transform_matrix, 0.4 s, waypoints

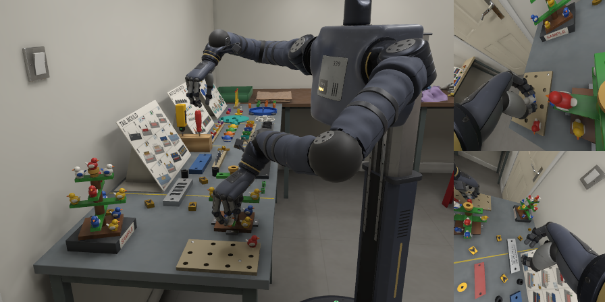R 419 -300 1131, 0 0 -100, 88 47 0, 25, tips 15 27 125, 24 67 125, 6 67 125, -10 40 66, -22 39 59. L 453 70 888, 0 0 -100, -98 -19 0, 15, tips 15 -30 124, 23 -61 125, 7 -61 126, -10 -43 56, -22 -42 51. Base. Camera 717 947 1374, -28 -91 -31, -95 30 -3
right matrix: -0.468 0.884 -0.003 0.419 0.884 0.468 0.000 -0.300 0.001 -0.003 -1.000 1.131; gripper: 0.025; thumb: 0.015 0.027 0.125; index: 0.024 0.067 0.125; middle: 0.006 0.067 0.125; ring: -0.010 0.040 0.066; little: -0.022 0.039 0.059
left matrix: 0.194 -0.981 -0.003 0.453 -0.981 -0.194 0.004 0.070 -0.004 0.003 -1.000 0.888; gripper: 0.015; thumb: 0.015 -0.030 0.124; index: 0.023 -0.061 0.125; middle: 0.007 -0.061 0.126; ring: -0.010 -0.043 0.056; little: -0.022 -0.042 0.051
base: 0.000 0.000 0.000

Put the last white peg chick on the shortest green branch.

right matrix: -0.467 0.884 -0.003 0.419 0.884 0.467 -0.001 -0.300 0.001 -0.003 -1.000 1.131; index: 0.024 0.066 0.125; little: -0.021 0.039 0.059
left matrix: -0.120 -0.993 0.002 0.463 -0.993 0.120 0.001 0.059 -0.001 -0.002 -1.000 0.910; gripper: 0.000; thumb: 0.016 -0.042 0.121; index: 0.023 -0.056 0.123; middle: 0.006 -0.054 0.123; little: -0.021 -0.042 0.051
